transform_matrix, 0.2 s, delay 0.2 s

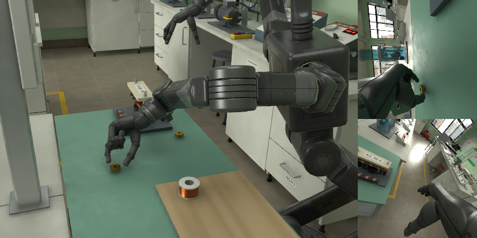R 415 -286 219, 0 0 -100, 100 0 0, 96, tips 15 -12 123, 21 106 124, 4 106 125, -13 107 122, -28 104 102. L 589 262 25, 18 68 -71, -97 26 0, 21, tips 15 -22 124, 15 -71 126, 6 -44 65, -10 -42 57, -22 -41 52. Base. Camera 436 1139 556, -1 -91 -42, -100 0 2
right matrix: 0.000 1.000 -0.003 0.415 1.000 0.000 0.001 -0.286 0.001 -0.003 -1.000 0.219; gripper: 0.096; thumb: 0.015 -0.012 0.123; index: 0.021 0.106 0.124; middle: 0.004 0.106 0.125; ring: -0.013 0.107 0.122; little: -0.028 0.104 0.102
left matrix: -0.186 -0.965 0.184 0.589 -0.685 0.262 0.680 0.262 -0.704 0.000 -0.710 0.025; gripper: 0.021; thumb: 0.015 -0.022 0.124; index: 0.015 -0.071 0.126; middle: 0.006 -0.044 0.065; ring: -0.010 -0.042 0.057; little: -0.022 -0.041 0.052
base: 0.000 0.000 0.000

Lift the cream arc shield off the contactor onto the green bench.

right matrix: 0.000 1.000 -0.003 0.415 1.000 0.000 0.001 -0.287 0.001 -0.003 -1.000 0.219
left matrix: -0.219 -0.965 0.142 0.587 -0.807 0.261 0.530 0.256 -0.548 0.002 -0.836 0.048; gripper: 0.024; thumb: 0.015 -0.019 0.124; index: 0.015 -0.074 0.126; middle: 0.006 -0.044 0.073; ring: -0.010 -0.040 0.064; little: -0.022 -0.041 0.057
